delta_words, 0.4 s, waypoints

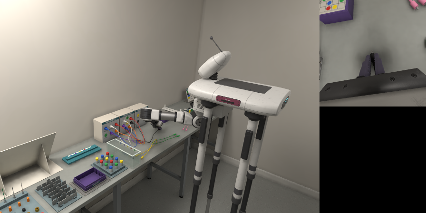R 50 939 1925, 35 77 54, 84 0 -54, 12. Base. Camera 966, 2 35 94, 100 -6 0

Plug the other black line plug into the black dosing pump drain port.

R left 14 up 40 away 3 tipnear 6 cw 24 tipleft 6 close 12 B500500500
